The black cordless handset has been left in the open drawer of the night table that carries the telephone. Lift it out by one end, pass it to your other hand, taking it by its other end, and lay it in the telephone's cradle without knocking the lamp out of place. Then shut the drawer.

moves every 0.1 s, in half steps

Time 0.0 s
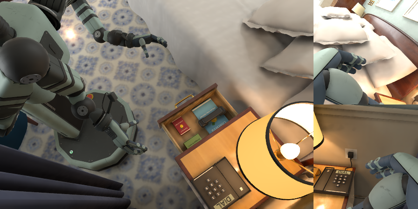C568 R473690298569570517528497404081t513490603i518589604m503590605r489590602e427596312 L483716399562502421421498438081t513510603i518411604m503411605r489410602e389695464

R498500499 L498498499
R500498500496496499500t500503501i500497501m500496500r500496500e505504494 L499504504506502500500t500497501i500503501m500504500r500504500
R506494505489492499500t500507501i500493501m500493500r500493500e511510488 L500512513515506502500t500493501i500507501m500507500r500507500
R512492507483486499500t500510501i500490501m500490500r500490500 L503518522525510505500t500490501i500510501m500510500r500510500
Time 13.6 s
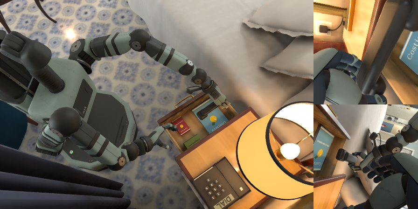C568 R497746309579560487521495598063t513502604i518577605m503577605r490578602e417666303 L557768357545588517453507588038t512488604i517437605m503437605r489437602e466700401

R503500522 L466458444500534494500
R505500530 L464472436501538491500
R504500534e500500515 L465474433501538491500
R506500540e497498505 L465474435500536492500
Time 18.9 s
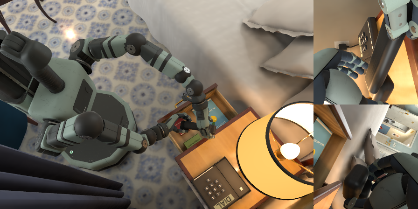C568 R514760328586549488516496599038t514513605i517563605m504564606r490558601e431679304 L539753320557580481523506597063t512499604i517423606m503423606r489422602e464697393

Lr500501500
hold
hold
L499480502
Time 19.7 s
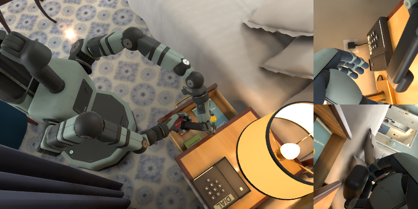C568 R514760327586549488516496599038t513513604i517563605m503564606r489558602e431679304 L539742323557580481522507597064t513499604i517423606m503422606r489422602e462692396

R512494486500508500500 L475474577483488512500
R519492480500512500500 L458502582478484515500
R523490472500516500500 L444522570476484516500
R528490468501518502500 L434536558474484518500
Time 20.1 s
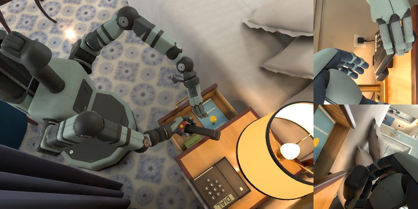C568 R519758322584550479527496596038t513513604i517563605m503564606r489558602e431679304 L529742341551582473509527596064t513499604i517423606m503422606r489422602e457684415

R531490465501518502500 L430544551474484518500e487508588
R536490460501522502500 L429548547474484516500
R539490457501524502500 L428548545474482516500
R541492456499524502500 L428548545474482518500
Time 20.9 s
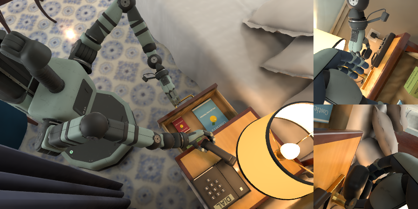C568 R537756303570553452558497581038t513513604i517563605m503564606r489558602e435683304 L498764360540578452475559576064t513499604i517423606m503422606r489422602e450697449

R540496454499524502500 L437568540478484515500
R540498454500524500500 L445580534481486514500
R541500456500524500500 L458588526485490511500
R538502459499522502500 L471594515488494508500
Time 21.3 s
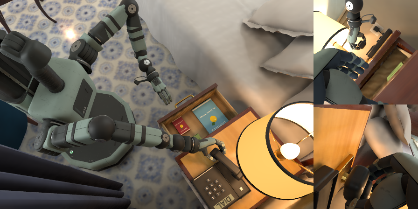C568 R546756293559554440572497569038t512513604i517563605m503564606r489558602e439689304 L488782367537575445462566565064t513499604i517423606m503422606r489423602e451715457

R532504463499520502500 L483594507493496504500
R526504469500516500500 L492586500496498501500
R523504474500514500500 L497574497
R518502478498512501500 L500558494
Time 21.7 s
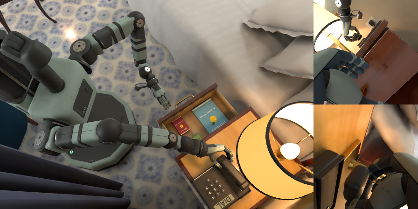C568 R552757286551555434580498560038t512513604i517563605m503564606r489558602e443697303 L486800367536574444460567563064t513499604i517423606m503422606r489423602e456731452

R514502483498508501500 L501540496
R505500490499504498500 L499520498
hold
hold
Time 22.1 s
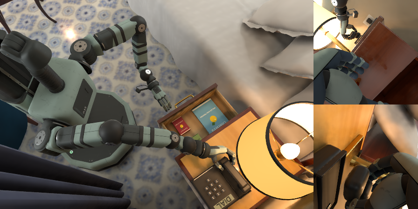C568 R553758285549555432582498558038t512513604i517563605m503564606r489558602e444701303 L486804366536574444460567563064t513499604i517423606m503422606r489423602e458735449

hold
L499500498500498500500
hold
R499502498500502500500
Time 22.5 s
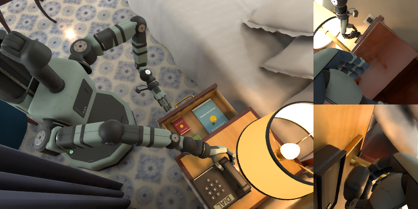C568 R553758285549555432582498558038t512513604i517563605m503564606r489558602e444701303 L486804366537574444460567562064t513499604i517423606m503422606r489423602e458736449

R499510496503502503500 L498496501
R501516496507504504500
R500516494507504502500
R499520496507502502500
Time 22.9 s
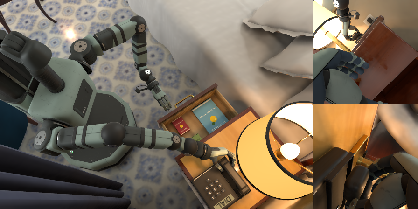C568 R553762284546559433583498556038t512513604i517563605m503564606r489558602e445704302 L486804366537574444460567562064t513499604i517423606m503422606r489423602e458736449

R499520496505502503500
R499516498503500503500
R498508499502500501500
hold
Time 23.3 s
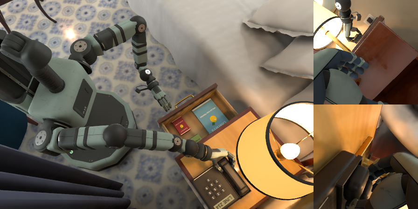C568 R554765284545561435583498555038t512513604i517563605m503564606r489558602e446706301 L486804366537574444460567562064t513499604i517423606m503422606r489423602e458736449

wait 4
R498496499
hold
hold
hold
Rt500518496i500489498m500493498r501498500
Rt499500500i500499500m500499500r500499500
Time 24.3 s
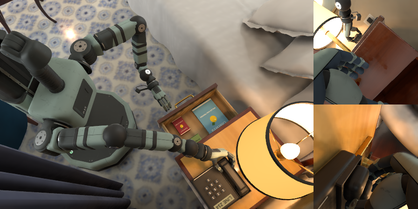C568 R553765284545561435583498555039t512513604i517563605m503564606r489558602e446706301 L486804366537574444460567562064t513499604i517423606m503422606r489423602e458736449

Rt500499500i500501500m500501500r500501500
hold
Rt500501500i500501500m500502500r500502500
Ri500501500r500502500
Rt500497500i500505500m500505500r500505500
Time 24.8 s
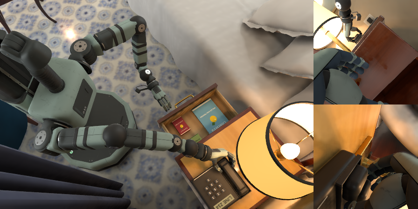C568 R553765284545561435583498555044t512510605i517565605m503566606r489560602e446706301 L486804366537574444460567562064t513499604i517423606m503422606r489423602e458736449

Rt500493500i500509500m500507500r500511500
Rt500491499i500510500m500509499r500513500
Rt500495500i500506500m500505500r500510500
Rt501499500i500502500m500502500
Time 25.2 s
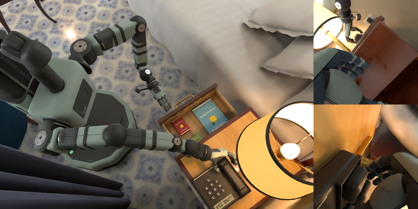C568 R553764284545561435583498555060t512502604i517575605m503574605r489573602e446706301 L486804366537574444460567562064t513499604i517423606m503422606r489423602e458736449

Rr501502500
Rt500502500
R498498499
R498496499t500501500
R498494499
R498492499
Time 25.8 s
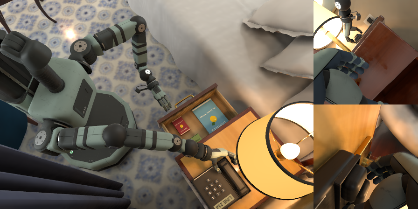C568 R553764284545561435583498555059t513504604i517575605m503575606r490575602e446706301 L486804366537574444460567562064t513499604i517423606m503422606r489423602e458736449

R498492499
R498494499
R498496499
R498496499
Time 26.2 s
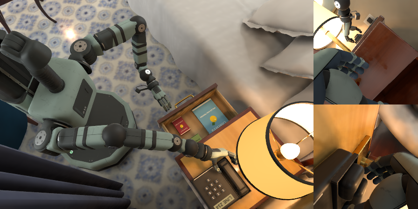C568 R553763283545561435583498555059t513504604i517575605m503575606r490575602e446705301 L486804366537574444460567562064t513499604i517423606m503422606r489423602e458736449

hold
hold
hold
R495488504 L509498483
R492476509 L521498466
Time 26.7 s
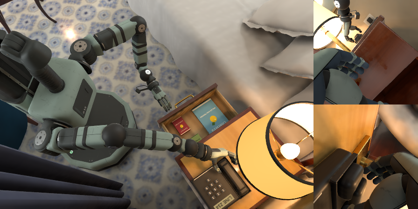C568 R553762284545561435583498555059t513504604i517575605m503575606r490575602e446704301 L487804365537574444460567562064t513499604i517423606m503422606r489423602e458736448

R491466511 L528498454
R487462512 L532500448
R476458511 L537498438i501498500
R467458508 L543500430
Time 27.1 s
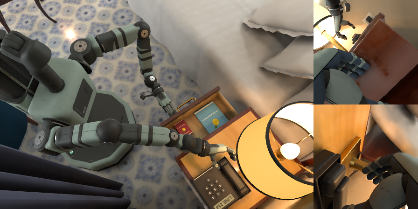C568 R550754287545561435583498555059t513504604i517575605m503575606r490575602e443697303 L494804355537574444460567562062t513499604i517425606m503424605r489423602e463737440

R456458505 L543500428m500498500e523506445
R447460504e463438497 L543500430t500499500i501496499e519508446
R444460501502500499500e460440493 L543500430m501497500e518508444
R445464498 L543500428502500501500i500495499e517508438
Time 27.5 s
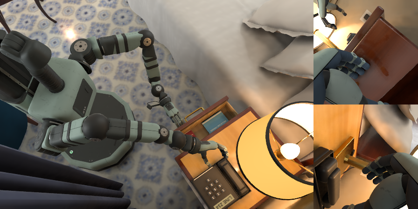C568 R540746287545561435583498555059t513504604i517575605m503575606r490575602e435683303 L504804340537574444460568562061t513499604i518425605m503425605r489423602e468738428

R449468499 L543500428m500496500e514508437
R454470501 L541498431i500495499e511512440
R461474502 L540498433
R466478500 L539498436i500495500
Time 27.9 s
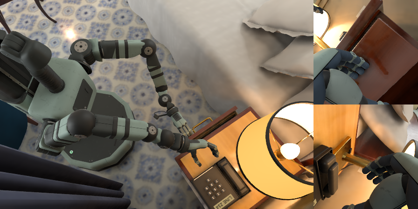C568 R531740287545561435583498555059t513504604i517575605m503575606r490575602e426674304 L512804328537574444460567562062t513499604i518424605m503424605r489423602e470740416

R474482497 L535498443
R479486498 L529498451i500495500m500496500
R487492500 L522498462
L515498473
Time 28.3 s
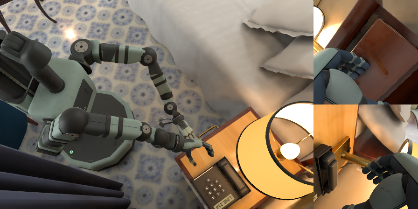C568 R526737287545561435583498555059t513504604i517575605m503575606r490575602e423670304 L519804316537574444460567562063t513499604i517423605m503422605r489423602e470743407

L508498485
R498498499
L502500493i500494499
Li500493499
hold
Li500492499m500495501
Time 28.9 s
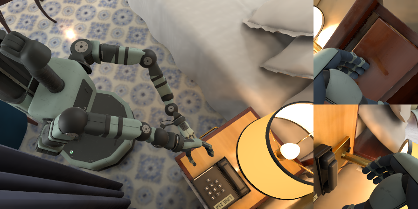C568 R526736287545561435583498555059t513504604i517575605m503575606r490575602e423670304 L520804315537574444460567562062t513499604i518425605m504424605r489423602e470743405

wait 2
R499500498 Li500491499
hold
R499500498 Li500490499
Lm500494501
hold
L496496501i500490498
L488490514i500489498m499494500
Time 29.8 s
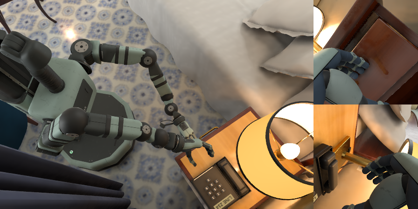C568 R526737287545561435583498555059t513504604i517575605m503575606r490575602e423670304 L520804315537574444460567562066t513499604i518420605m504420606r489423602e470743406

L478482530
L470478547i500499500m500501500
R498498501 L467478550500502500500i500507501m500504499
L467478550i500508501m500505499
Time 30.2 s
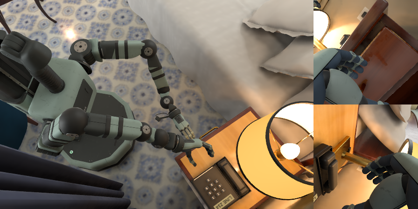C568 R526737287545561435583498555059t513504604i517575605m503575606r490575602e423670304 L514800325537574444460567563066t513498604i518419605m503421605r489423602e471737414

L470480545
R498498501 L476482537i500503500m500501500e494488542
L482488524e494492529
L491494511
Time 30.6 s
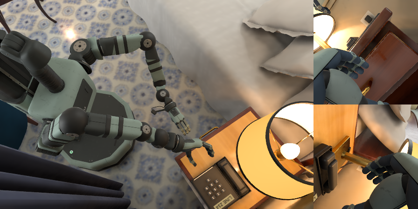C568 R526737287545561435583498555059t513504604i517575605m503575606r490575602e423670304 L509797331537574444460567563063t513498604i518423605m503422605r489423602e470733423

hold
hold
hold
hold
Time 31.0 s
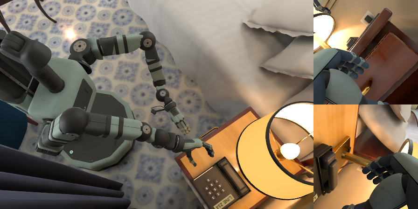C568 R526737287545561435583498555059t513504604i517575605m503575606r490575602e423670304 L509797332536574444460567563063t513498604i518423605m503422605r489423602e469733423

hold
hold
hold
hold
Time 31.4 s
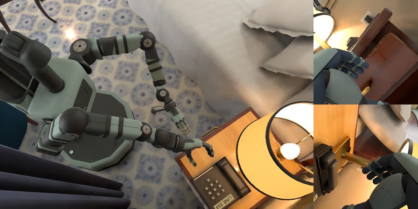C568 R526737287545561435583498555059t513504604i517575605m503575606r490575602e423670304 L509797332536574444460567563063t513498604i518423605m503422605r489423602e469733423

done
